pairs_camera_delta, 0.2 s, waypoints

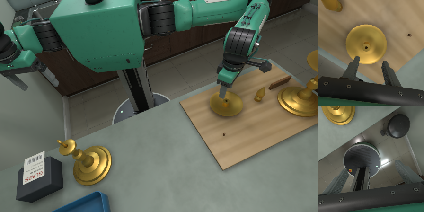R -422 -75 593, 14 58 80, -99 11 10, 110. L 258 -62 650, 13 59 80, -62 68 -40, 52. Camera 642, -13 -58 -80

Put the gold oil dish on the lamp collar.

R: position x=+0 y=+0 z=+0 rotation rx=+0.0 ry=+0.1 rz=-0.1 | L: position x=+21 y=+18 z=+34 rotation rx=+0.0 ry=-0.1 rz=+0.1 grip=-3
